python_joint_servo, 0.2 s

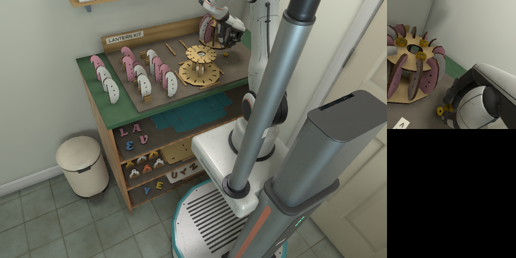R joints 15 27 100 -65 57 90, 635 -276 950, 6 -2 -100, 7 -100 2, 15, tips 21 48 176, 34 84 179, 8 83 177, -14 61 80, -31 60 72. Torso joints 533. Base. Camera -336 526 1699, 55 -37 -75, -49 -87 7
arm.servo_j([0.259, 0.468, 1.744, -1.130, 0.988, 1.569])
arm.gripper.move(0.015)
arm.move_thumb(0.021, 0.048, 0.176)
arm.move_index(0.034, 0.084, 0.179)
arm.move_middle(0.008, 0.083, 0.177)
arm.move_ring(-0.014, 0.061, 0.080)
arm.move_little(-0.031, 0.060, 0.072)
torso.move(0.533)
base.move(0.000, 0.000, 0.000)

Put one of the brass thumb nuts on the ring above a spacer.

arm.servo_j([0.241, 0.274, 1.933, -1.082, 0.804, 1.424])
arm.gripper.move(0.000)
arm.move_thumb(0.023, 0.060, 0.173)
arm.move_index(0.033, 0.075, 0.176)
arm.move_middle(0.008, 0.080, 0.176)
arm.move_little(-0.030, 0.059, 0.072)
